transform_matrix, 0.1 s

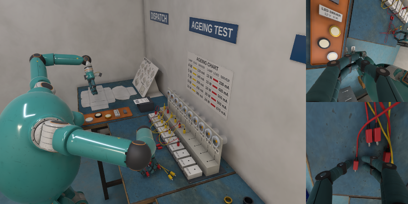R 401 -260 17, 0 -5 -100, 100 -4 0, 24, tips 0 -21 145, 12 19 146, -12 20 147. L 360 395 230, -2 -51 -86, -3 -86 51, 0, tips 0 5 144, 12 -3 146, -12 -3 146. Base. Camera 36 -984 824, 44 78 -45, 86 -51 -3
right matrix: 0.040 0.999 0.001 0.401 0.998 -0.040 -0.046 -0.260 -0.046 0.003 -0.999 0.017; gripper: 0.024; thumb: 0.000 -0.021 0.145; index: 0.012 0.019 0.146; middle: -0.012 0.020 0.147
left matrix: 0.999 -0.029 -0.021 0.360 -0.036 -0.859 -0.511 0.395 -0.003 0.511 -0.859 0.230; gripper: 0.000; thumb: 0.000 0.005 0.144; index: 0.012 -0.003 0.146; middle: -0.012 -0.003 0.146
base: 0.000 0.000 0.000

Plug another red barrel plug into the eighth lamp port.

right matrix: 0.039 0.999 -0.004 0.399 0.998 -0.039 -0.047 -0.259 -0.047 -0.002 -0.999 0.016; gripper: 0.010; thumb: 0.000 -0.011 0.145; index: 0.012 0.015 0.146; middle: -0.012 0.015 0.147
left thumb: 0.000 0.004 0.144; index: 0.012 -0.002 0.145; middle: -0.012 -0.002 0.146
